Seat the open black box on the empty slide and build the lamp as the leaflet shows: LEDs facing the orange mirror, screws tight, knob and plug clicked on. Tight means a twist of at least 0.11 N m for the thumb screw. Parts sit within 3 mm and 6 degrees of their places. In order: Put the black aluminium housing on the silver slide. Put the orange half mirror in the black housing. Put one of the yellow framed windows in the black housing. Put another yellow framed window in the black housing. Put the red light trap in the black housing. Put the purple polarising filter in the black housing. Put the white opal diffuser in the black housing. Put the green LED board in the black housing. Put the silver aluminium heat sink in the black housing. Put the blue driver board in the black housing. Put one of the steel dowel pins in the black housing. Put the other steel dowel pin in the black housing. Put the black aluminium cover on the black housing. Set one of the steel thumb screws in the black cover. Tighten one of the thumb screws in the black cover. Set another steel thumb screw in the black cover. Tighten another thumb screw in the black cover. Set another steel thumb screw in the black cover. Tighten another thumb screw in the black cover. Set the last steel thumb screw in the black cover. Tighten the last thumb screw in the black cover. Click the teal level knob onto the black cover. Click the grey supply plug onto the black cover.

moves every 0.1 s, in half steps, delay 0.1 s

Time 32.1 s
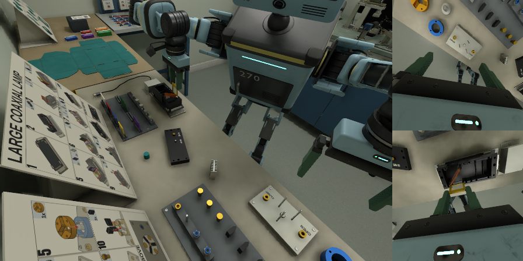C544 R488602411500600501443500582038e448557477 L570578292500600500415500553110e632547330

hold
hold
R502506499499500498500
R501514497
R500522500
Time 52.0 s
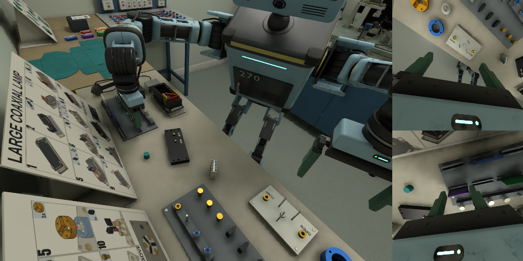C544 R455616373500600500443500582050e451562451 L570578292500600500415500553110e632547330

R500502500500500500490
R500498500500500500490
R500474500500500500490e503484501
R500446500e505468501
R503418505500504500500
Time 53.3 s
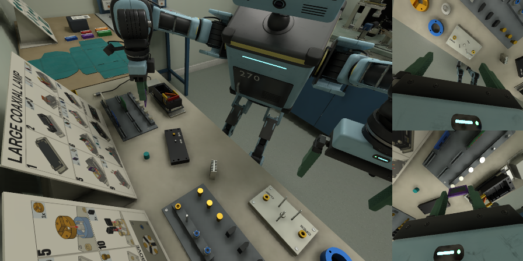C544 R463596388499600500495500600049e450553463 L570578292500600500415500553110e632547330

R533494553500560500500
R533494553501560497500
R531494554499560498500
R531494554500560500500
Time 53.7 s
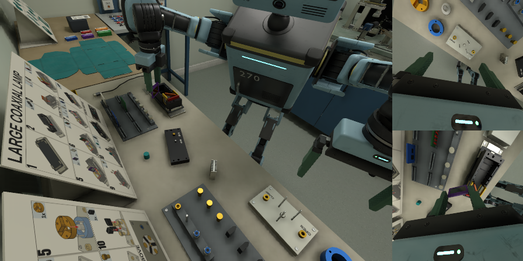C544 R470595398499600500534500594049e449552473 L570578292500600500415500553110e632547330

R530494552500558500500
R529504546502554499500e502496536
R526514541502546499500
R514522524500528500500
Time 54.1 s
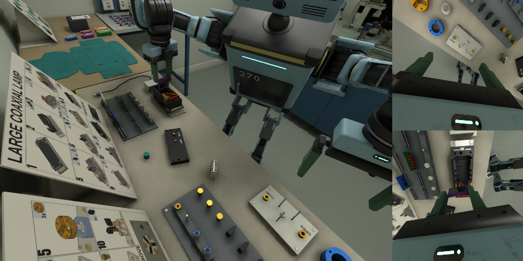C544 R477594410500600500574500567049e449552481 L570578292500600500415500553110e632547330

R505524509
R500516500
hold
hold
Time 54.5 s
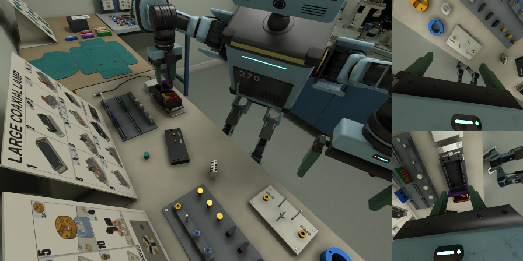C544 R479599413500600500582500558049e449554484 L570578292500600500415500553110e632547330

hold
hold
R500512500501502497500
R498520501
R498516501
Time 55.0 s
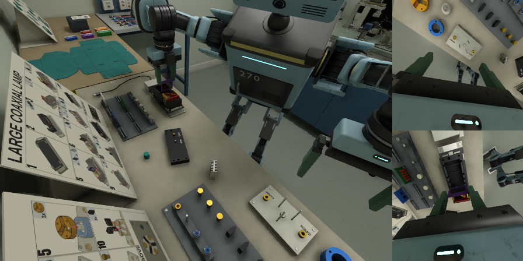C544 R479599413501600501582499557049e449554484 L570578292500600500415500553110e632547330

hold
hold
R500500500499500498500
hold
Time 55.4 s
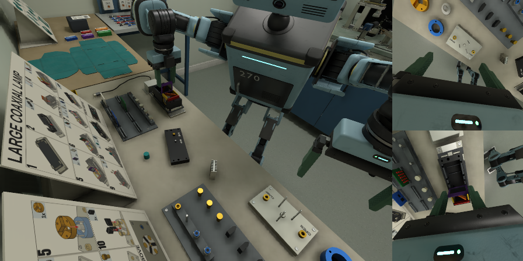C544 R479601414501600501582499557049e449555484 L570578292500600500415500553110e632547330

hold
R499508498
R499516498499500503500
R500524500
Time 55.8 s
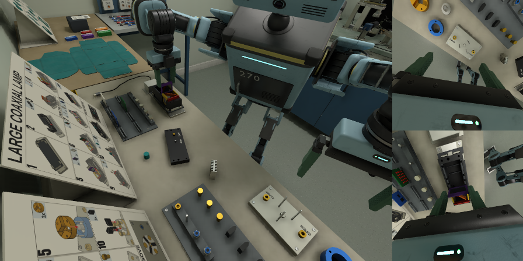C544 R479602414502600500582498557049e449556485 L570578292500600500415500553110e632547330

R500526500
R500528500
R500526500
R500520500
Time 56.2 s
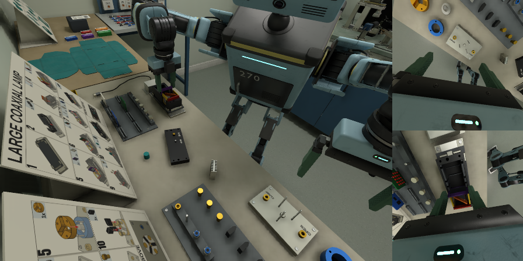C544 R478607413501600500582499557049e448558485 L570578292500600500415500553110e632547330

R500512500
R500506500
hold
hold
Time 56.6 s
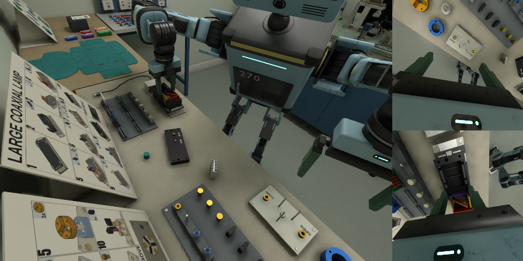C544 R478610413501600500582499557049e448559485 L570578292500600500415500553110e632547330

R500502500500500500510
R500502500500500500508
hold
hold
R500484500
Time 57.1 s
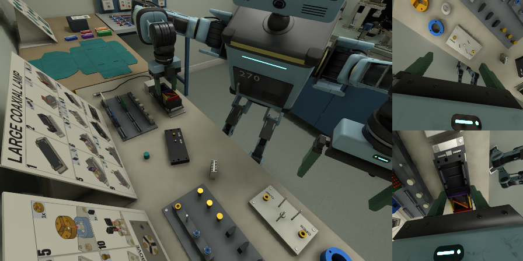C544 R479611413501600500582499557057e448559485 L570578292500600500415500553110e632547330

R500454500
R483444498500486500500e505478501
R450460494500464500500
R424480493502448499500
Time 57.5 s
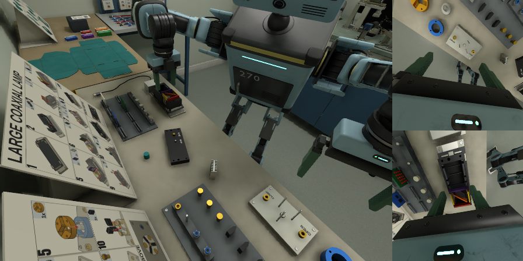C544 R477603413501600500580499560057e449556485 L570578292500600500415500553110e632547330

R417488492503444501500
R417490492501442502500
R419492491500442500500
R416498490500442500500
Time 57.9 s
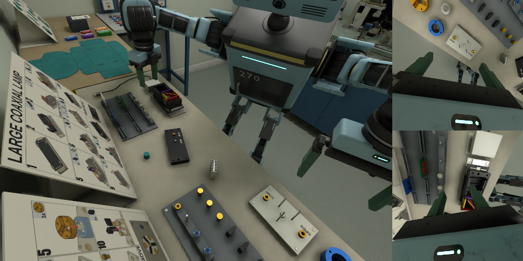C544 R460599411501600501550499587057e448558486 L570578292500600500415500553110e632547330

R416500490499442503500e499498491
R417502492499442503500
R419504491500440500500
R422512492500440500500
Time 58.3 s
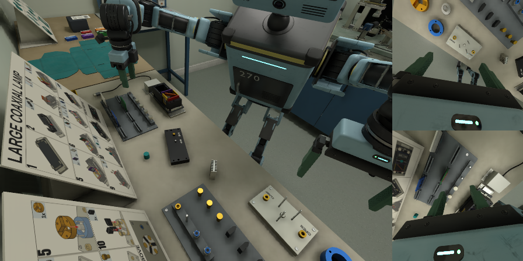C544 R442599409500600500509500600057e448559485 L570578292500600500415500553110e632547330

R423522491500442500500
R423530491499442503500
R426534492498442501500
R440530493498452501500
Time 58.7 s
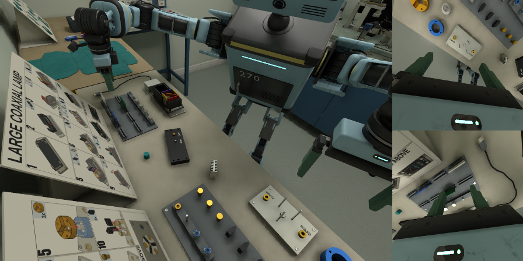C544 R425603407500600500466500594057e447561481 L570578292500600500415500553110e632547330

R462522494501468502500
R482510497501484502500
Re502492499
R497500499498498501500
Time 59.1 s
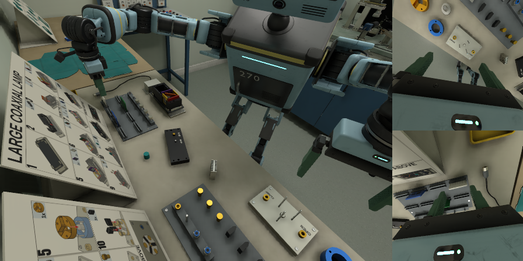C544 R416608406500600500443500582057e447562477 L570578292500600500415500553110e632547330

hold
hold
hold
R500514500
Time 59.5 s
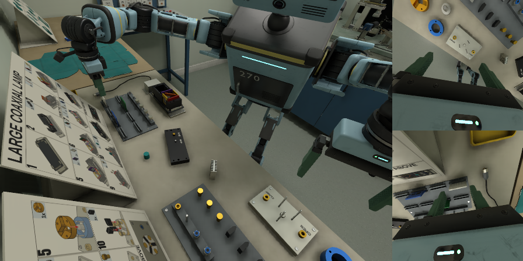C544 R416608406500600500443500582057e447561477 L570578292500600500415500553110e632547330

R500528500
R500532500502500499500
R499526498
R499518498
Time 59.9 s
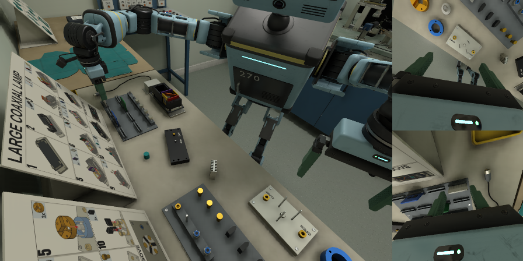C544 R416613406500600500443500582057e447563477 L570578292500600500415500553110e632547330

R500512500500500500460
R500506500500500500460
R500502500500500500460
R500502500500500500490
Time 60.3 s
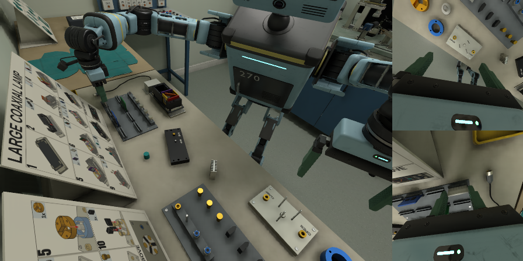C544 R416615406500600500443500582049e447564477 L570578292500600500415500553110e632547330

R500498500500500500490
R500474500500500500490
R500444500
R508418502500506500500
R520408502500514500500
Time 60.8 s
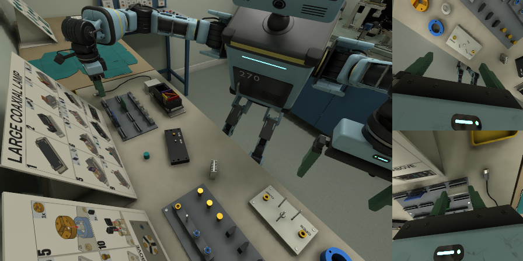C544 R416608406500600500443500582049e447562477 L570578292500600500415500553110e632547330

R542426506500532500500
R565452509500550500500e505478525
R576472512500558500500
R579478513499560498500
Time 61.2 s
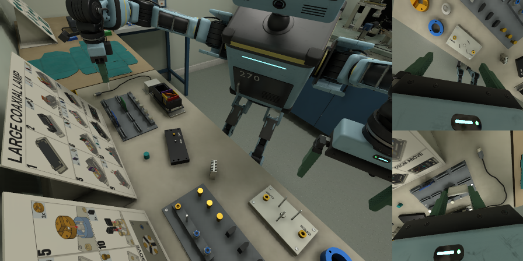C544 R426593408499600500468500595049e448557479 L570578292500600500415500553110e632547330

R579486513501560497500
R580492512501560497500
R583496512500560500500
R585500511499560498500
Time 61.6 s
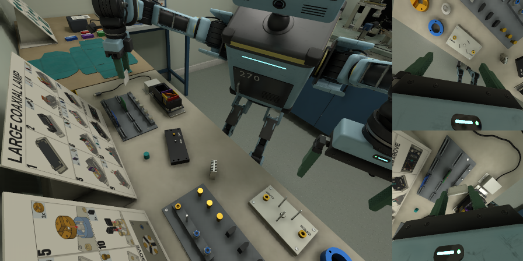C544 R444591410500600500512500599049e449556484 L570578292500600500415500553110e632547330

R585502511499560498500e503492514
R583504512499560498500
R583506512499560498500
R582510511501560497500
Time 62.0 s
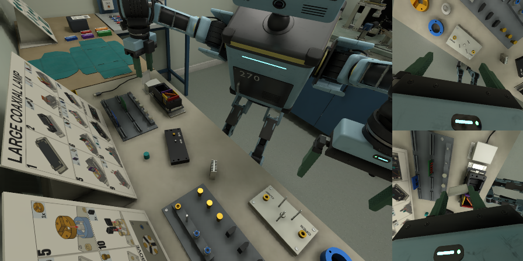C544 R462591413500600500554500584049e449555488 L570578292500600500415500553110e632547330

R575520510501556497500
R565528509499548498500
R538530506500528500500
R513526502500510500500
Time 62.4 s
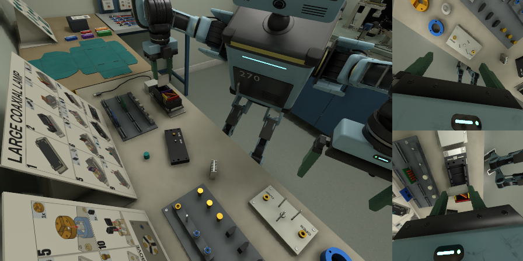C544 R477596415501600500581500559049e449555487 L570578292500600500415500553110e632547330

R502516499
hold
hold
hold
hold
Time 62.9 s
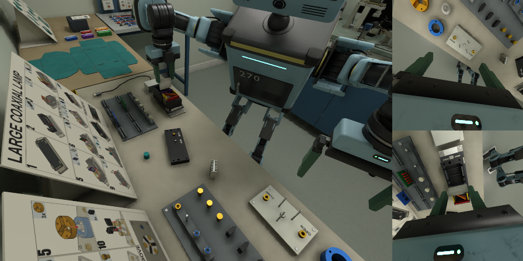C544 R477598415501600500582500557049e449556487 L570578292500600500415500553110e632547330

R497512502501500497500
R495522503
R497516502
hold
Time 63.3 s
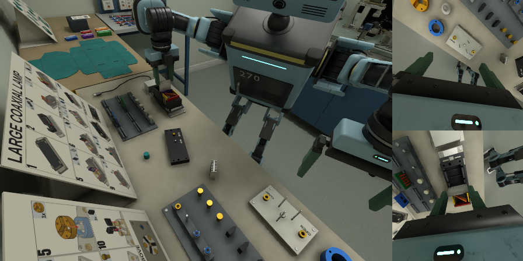C544 R477601416502600500582498557049e449557488 L570578292500600500415500553110e632547330

R500500500
R500500500500498500500
hold
hold
R500508500
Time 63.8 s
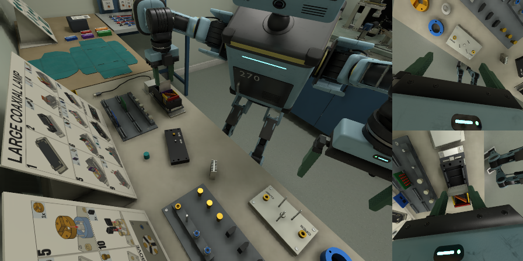C544 R477601416502600500582498558049e449557488 L570578292500600500415500553110e632547330

R502518499
R502524499
R500526500
R500528500
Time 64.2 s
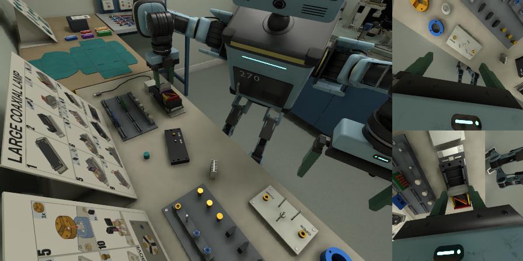C544 R477604416502600500582498558049e448558488 L570578292500600500415500553110e632547330

R500526500
R500520500
R500512500
R500506500
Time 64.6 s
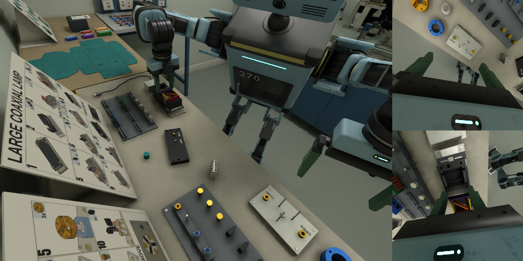C544 R477610416502600500582498558049e448560488 L570578292500600500415500553110e632547330

hold
hold
R500504500500502500510
R500504500501502502508
hold
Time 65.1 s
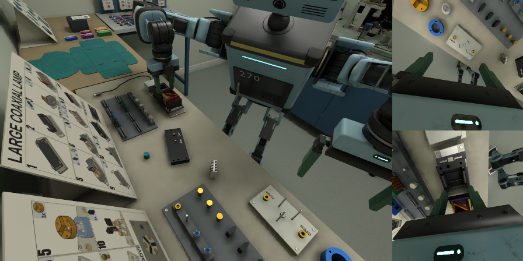C544 R477610416502600500582499557051e448561488 L570578292500600500415500553110e632547330

R499500498500500500500
R500482500
R500452500
R488450495500486500500
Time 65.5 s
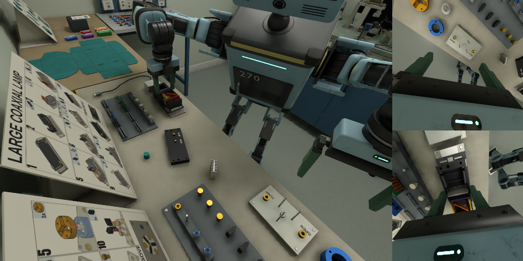C544 R477609416501600500582499557057e448560488 L570578292500600500415500553110e632547330

R468478488500464500500
R453500483500448500500
R448508481500442500500
R448508481501442502500
